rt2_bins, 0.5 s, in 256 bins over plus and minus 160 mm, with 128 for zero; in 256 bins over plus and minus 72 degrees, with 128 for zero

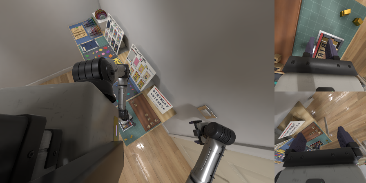R 517 8 1169, 0 0 -100, 0 -100 0, 94. L 99 118 885, 25 -34 -91, -80 -59 0, 35. Base. Head 85 68. Camera 165 57 1776, 3 37 -93, 100 -9 0

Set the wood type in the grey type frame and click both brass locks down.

0 128 128 128 128 128 128 0 230 97 128 128 128 156 160 128 128 128 128 128
